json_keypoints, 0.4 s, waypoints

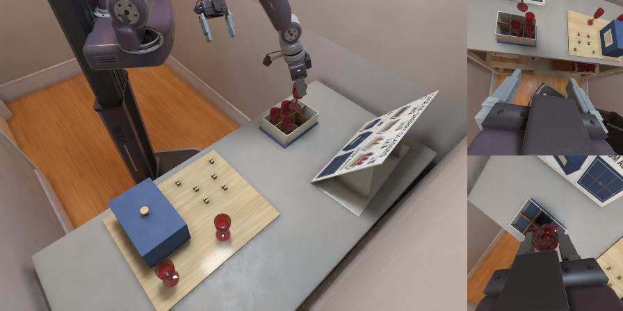R 569 -244 233, 34 -5 -94, -11 -99 1, 48. L 318 9 301, 22 -65 -73, -90 -43 11, 94. Base. Camera 226 -984 845, 9 61 -79, 99 -13 1
{"right": {"points": [528.8, -238.8, 345.9, 573.1, -210.5, 232.8, 565.7, -278.1, 233.4]}, "left": {"points": [291.1, 86.4, 388.3, 266.4, -15.6, 306.7, 368.7, 33.3, 294.4]}, "base": [0.0, 0.0, 0.000]}

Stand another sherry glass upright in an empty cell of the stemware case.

{"right": {"points": [565.7, -162.0, 342.5, 605.0, -128.2, 229.7, 608.2, -191.2, 229.6]}, "left": {"points": [291.0, 86.6, 388.2, 266.4, -15.4, 306.7, 368.6, 33.4, 294.4]}, "base": [0.0, -0.1, 0.000]}
